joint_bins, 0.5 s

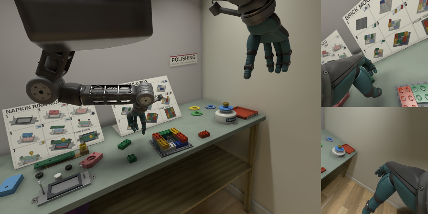R joints 85 51 -97 142 42 -88 94, 389 -113 354, 0 0 -100, 100 0 0, 96, tips 15 -12 123, 21 106 124, 4 106 125, -13 107 122. L joints -38 19 -12 125 -23 -104 123, 187 335 76, 1 -1 -100, 24 -97 1, 46, tips 15 -16 124, 24 -77 125, 7 -77 125, -10 -40 66. Torso joints 609. Base. Camera -63 -375 430, 45 84 -32, 86 -50 -9

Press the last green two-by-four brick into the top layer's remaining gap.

128 128 128 128 128 128 128 255 128 128 128 128 128 128 128 128 128 128 128 128 92 118 153 127 139 147 158 122 128 128 128 128 128 128 128 128 128 128 128 128 128 128 128 128
